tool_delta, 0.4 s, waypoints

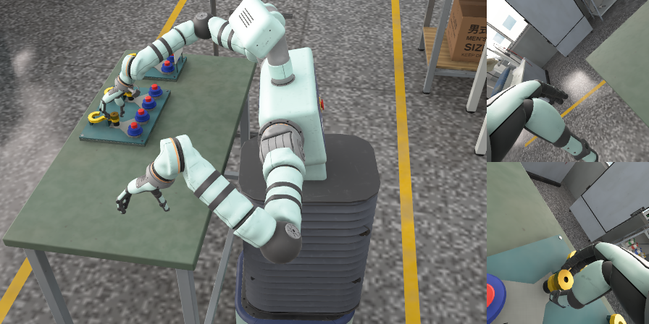R -480 1159 1573, 1 100 1, -99 1 -12, 32, tips 12 17 105, 18 61 105, 4 61 105. L -252 934 901, 0 100 0, 100 0 -5, 81, tips 13 10 103, 18 -89 104, 3 -89 105. Base. Camera 2022, -1 66 75, 100 2 0

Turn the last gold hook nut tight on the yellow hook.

R498501499499500403498t500503500i499498500m499499500 L500500500500500500500 B500500499
